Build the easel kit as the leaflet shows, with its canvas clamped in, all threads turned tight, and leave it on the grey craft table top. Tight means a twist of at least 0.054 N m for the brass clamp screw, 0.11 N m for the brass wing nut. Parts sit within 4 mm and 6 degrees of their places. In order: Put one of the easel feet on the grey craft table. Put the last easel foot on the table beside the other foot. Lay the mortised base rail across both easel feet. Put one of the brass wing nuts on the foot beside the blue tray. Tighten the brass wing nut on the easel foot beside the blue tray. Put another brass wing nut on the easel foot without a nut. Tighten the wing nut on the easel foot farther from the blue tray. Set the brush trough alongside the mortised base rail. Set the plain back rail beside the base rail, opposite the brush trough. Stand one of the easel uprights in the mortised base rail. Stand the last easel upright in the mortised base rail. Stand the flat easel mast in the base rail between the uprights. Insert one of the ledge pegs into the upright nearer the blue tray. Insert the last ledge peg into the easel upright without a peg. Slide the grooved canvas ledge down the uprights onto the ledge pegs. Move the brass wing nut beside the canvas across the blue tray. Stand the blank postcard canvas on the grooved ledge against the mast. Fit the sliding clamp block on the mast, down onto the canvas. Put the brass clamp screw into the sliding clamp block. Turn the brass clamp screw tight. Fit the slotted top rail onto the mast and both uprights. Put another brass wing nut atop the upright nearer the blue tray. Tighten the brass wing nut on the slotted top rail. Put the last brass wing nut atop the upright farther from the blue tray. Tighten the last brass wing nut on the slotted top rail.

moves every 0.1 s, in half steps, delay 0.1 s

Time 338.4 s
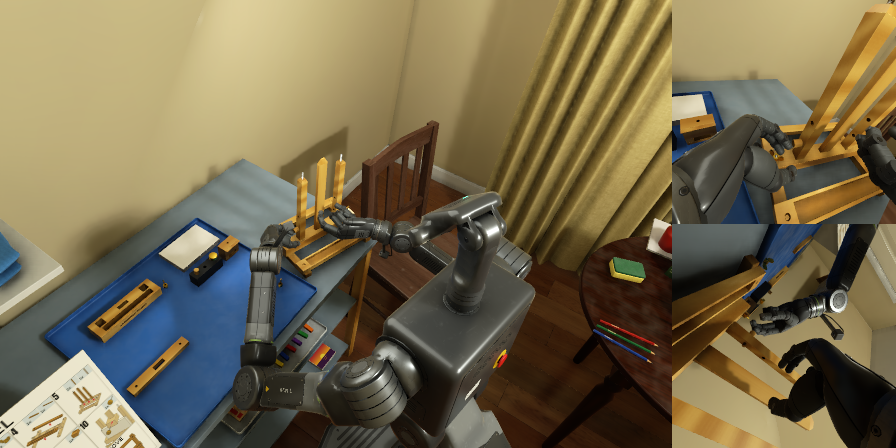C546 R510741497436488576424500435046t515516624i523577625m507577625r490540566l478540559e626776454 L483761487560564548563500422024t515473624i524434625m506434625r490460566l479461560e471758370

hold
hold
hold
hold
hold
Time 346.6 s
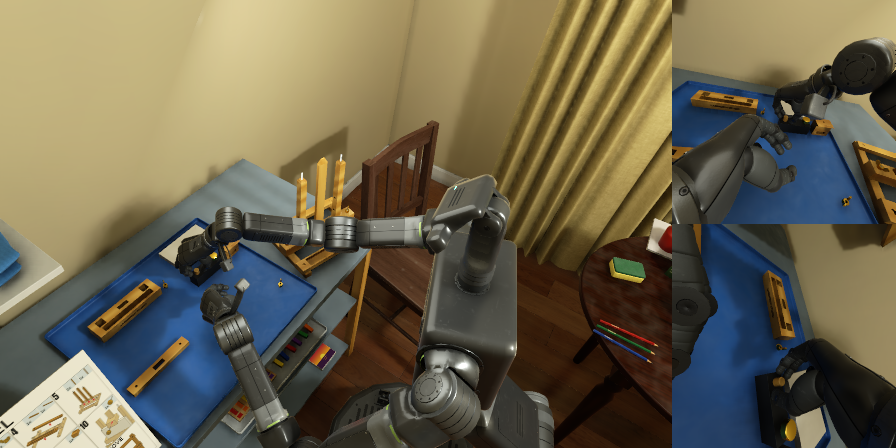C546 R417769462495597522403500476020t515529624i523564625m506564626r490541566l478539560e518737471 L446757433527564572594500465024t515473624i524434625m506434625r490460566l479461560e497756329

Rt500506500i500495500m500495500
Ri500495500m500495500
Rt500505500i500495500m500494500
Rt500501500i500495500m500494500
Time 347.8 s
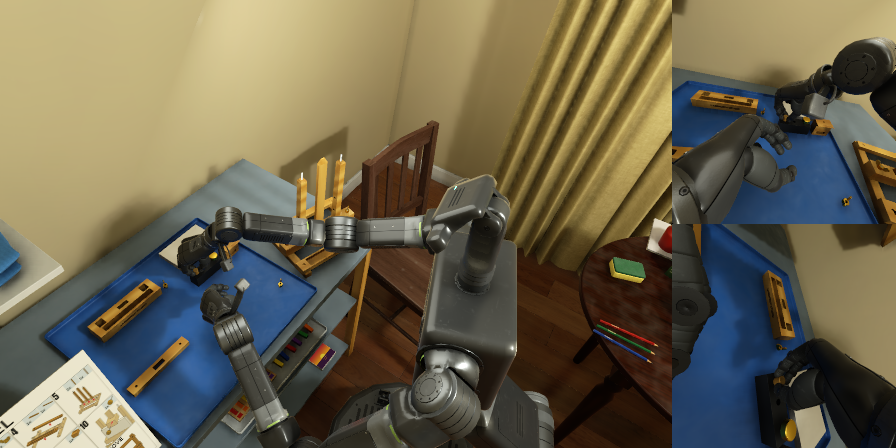C546 R417769462495597522403500476005t515537624i524558625m505556625r490540562l479539556e518737471 L446757433527564572594500465024t515473624i524434625m506434625r490460566l479461560e497756329

Rr500500497l500500498
R503490501
R503482501r500501498l500501498
R503466501
R504452498498500501500
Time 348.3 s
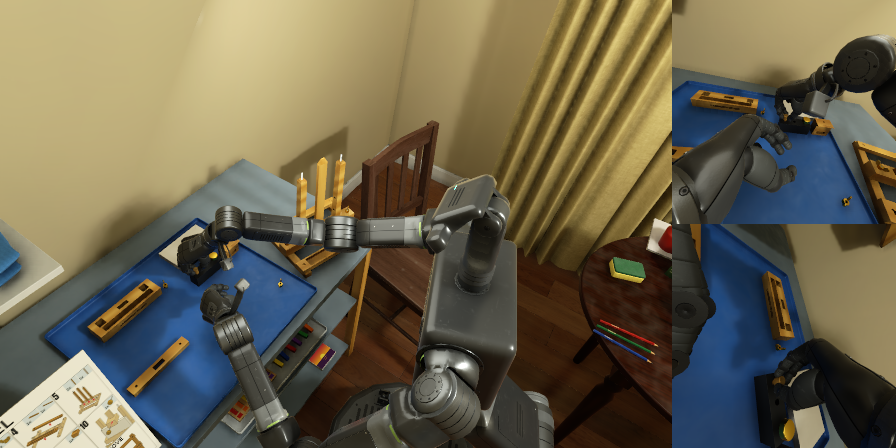C546 R417768462495597522403500476005t515537624i524558625m505556625r490540558l479539553e518737471 L446757433527564572594500465024t515473624i524434625m506434625r490460566l479461560e497756329

R508432489495500503500r500501499l500501499
R514416479491502505500
R526400468485502506500
R539392462479504507500i498491497r499501499l500501499
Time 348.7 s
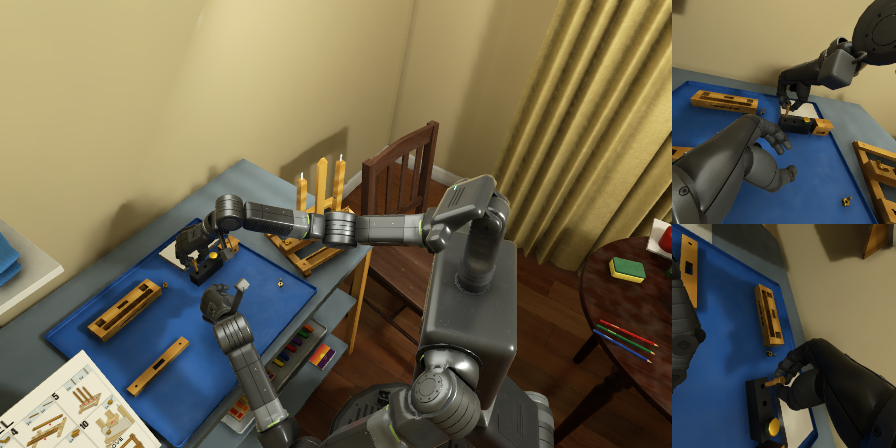C546 R418758461493598520403498476005t515537624i524558625m505556625r490541557l478541551e517734472 L446757433527564572594500465024t515473624i524434625m506434625r490460566l479461560e497756329

R553392468475504509500
R564396475475506509500e514490544
R579404490475506509500e526484570
R591410502473508510500e533492571
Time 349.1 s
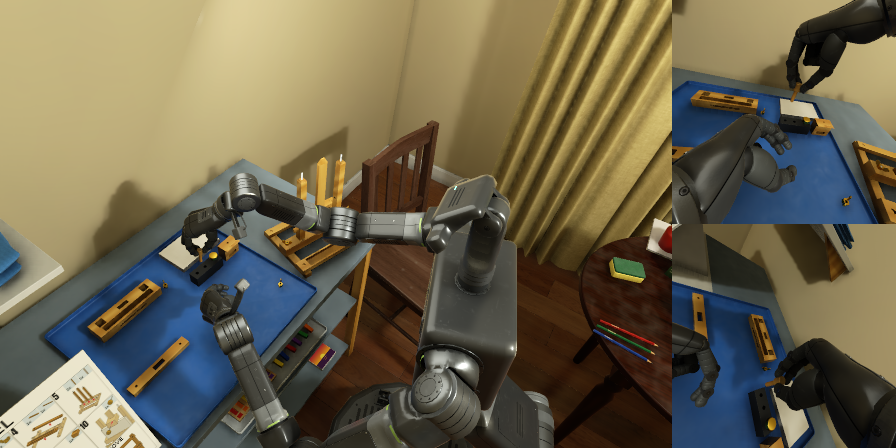C546 R427735453487599504403488480005t515537624i523558625m505556625r490542556l478542550e518733477 L446757433527564572594500465024t515473624i524434625m506434625r490460566l479461560e497756329

R602424514472508508500
R607434523474508507500
R611446534478508505500
R613452542480508504500
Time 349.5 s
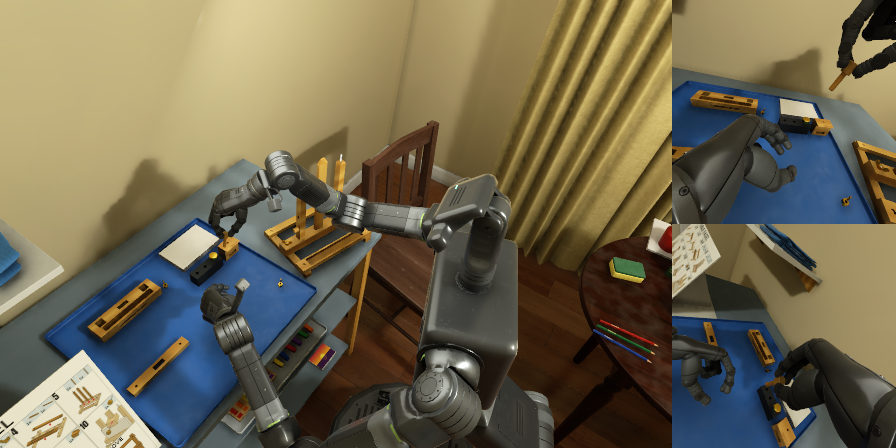C546 R446719454480597488403479489005t515537624i523558625m505556625r490542556l478542550e526734489 L446757433527564572594500465024t515473624i524434625m506434625r490460566l479461560e497756329

R614460549480508504500
R614466553482508505500e570508572
R614474557484508504500e594492593
R613478560483508502500e606490589
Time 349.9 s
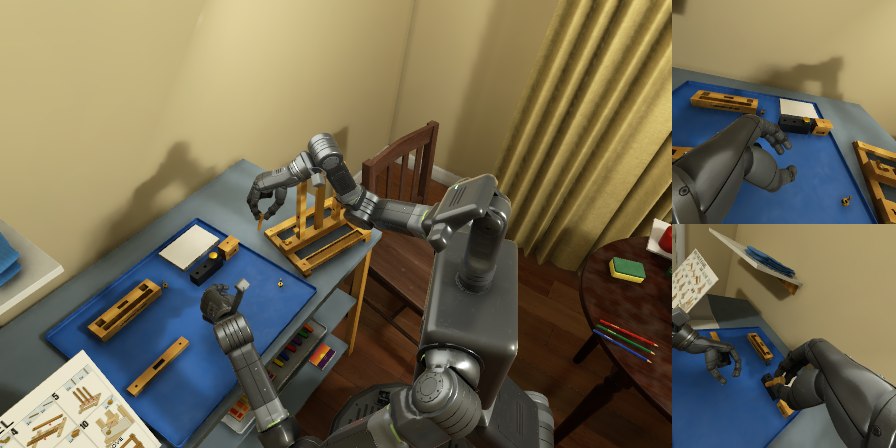C546 R466711461476594477403474497005t515537624i523558625m505556625r490542556l478542550e537738500 L446757433527564572594500465024t515473624i524434625m506434625r490460566l479461560e497756329

R614480562483508502500t500511496i499490496e616492579
R612484563485508501500e616502561
R611486564486508503500
R609488565486508503500
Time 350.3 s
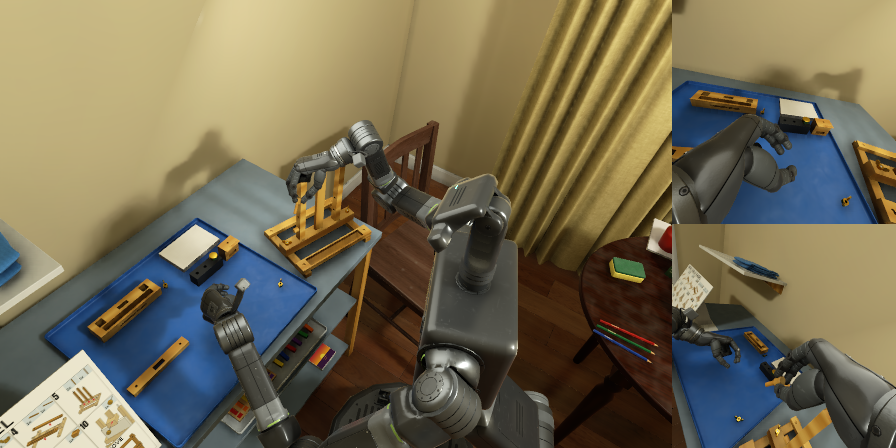C546 R491706475471590468404471507005t514537624i524557625m505556625r490542556l478542550e559737516 L446757434527564572594500465024t515473624i524434625m506434625r490460566l479461560e497756329

R611492568486508503500e618524517
R609496569486510503500e615526507
R608500572486510503500t503512496e607532493
R605504574484510504500e589538480
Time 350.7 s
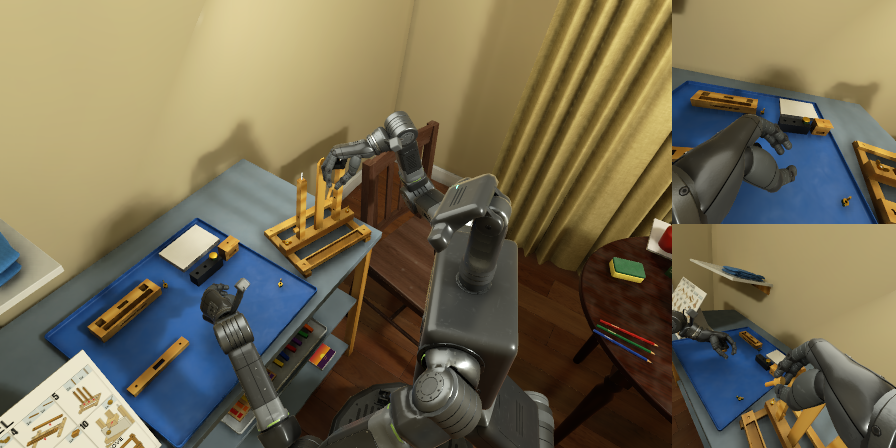C546 R513705489466586461406469516005t513537624i524557625m505556625r490542556l478542550e582742520 L446757434527564572594500465024t515473624i524434625m506434625r490460566l479461560e497756329

R601508576482512505500e588542469
R600518578481514508500e595544461
R590532581479516511500e583552447
R581548584475518513500e571562433
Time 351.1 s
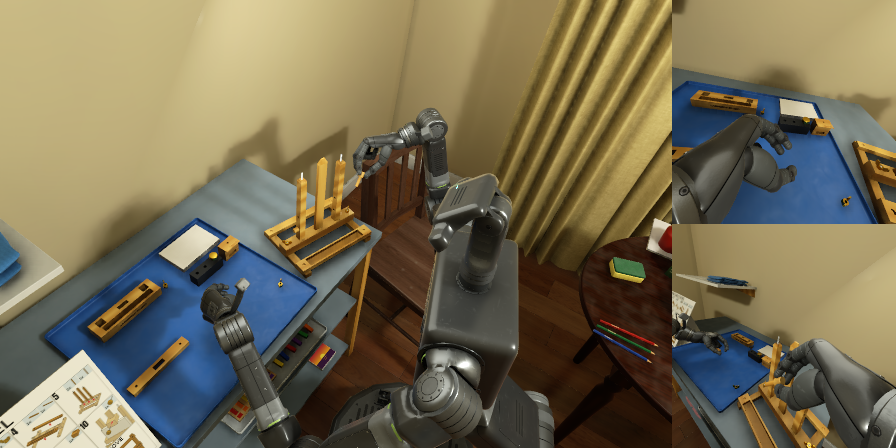C546 R533707503458579455409468527005t514537624i524557625m505556625r490542556l478542550e599751514 L446756434527564572594500465024t515473624i524434625m506434625r490460566l479461560e497756329

R559570582471520518500e542574417
R537590575468522521500
R510606562467522524500
R490614553467520524500
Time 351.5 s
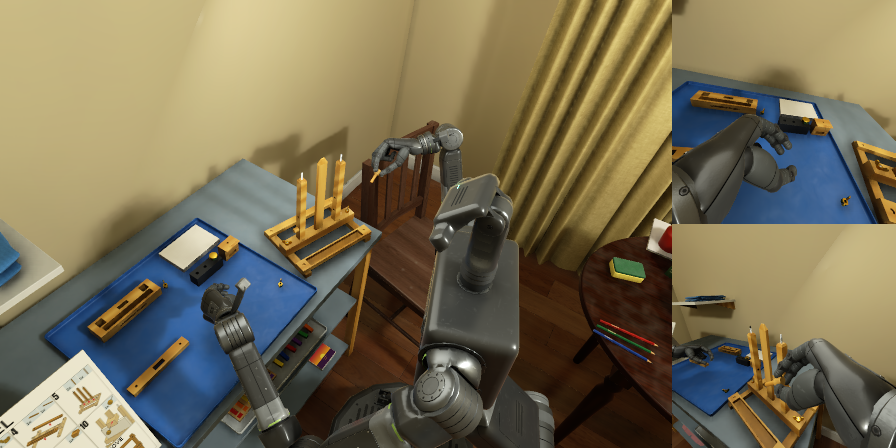C546 R545720519443563447419464546005t514537624i524557625m505556625r490542556l478542550e608765498 L447756434527564572594500465024t515473624i524434625m506434625r490460566l479461560e497756329

R473620544469518523500
R465620537472516524500
R460614528474514523500
R458604522475512520500
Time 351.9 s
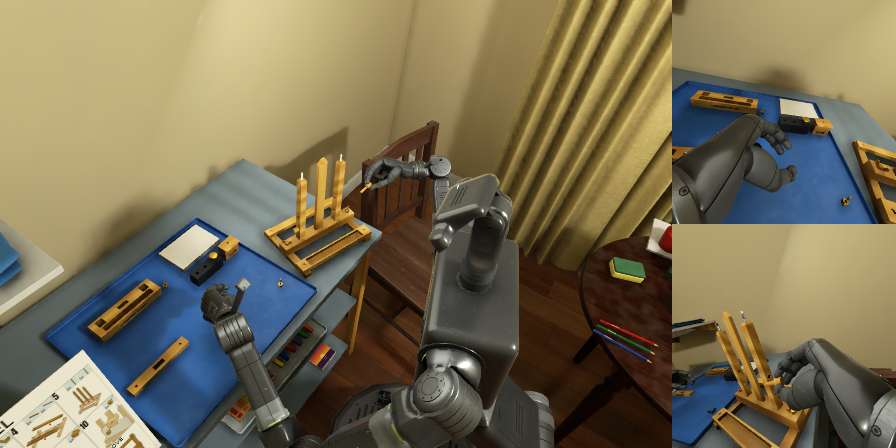C546 R540742529427540444432463563005t514537624i524557625m505556625r490542556l478542550e601778479 L447757434527564572594500465024t515473624i524434625m506434625r490460566l479461560e497756329

R458582511481510515500
R462554500489508510500e459514465
R472526490496504505500t503512497i497491497m501496499
R483506489
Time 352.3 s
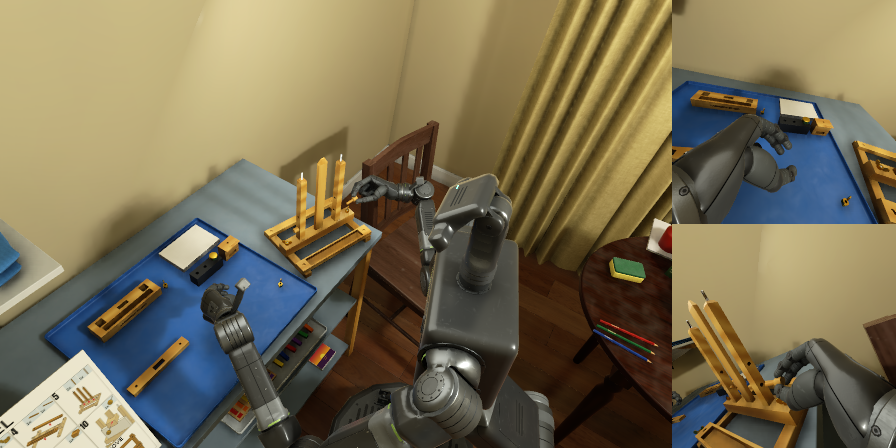C546 R532759532420523445441465573005t514537624i524557625m505556625r490542556l478542550e593782469 L446757434527564572594500465024t515473624i524434625m506434625r490460566l479461560e497756329

R494498492500500500500
R498496496
hold
hold
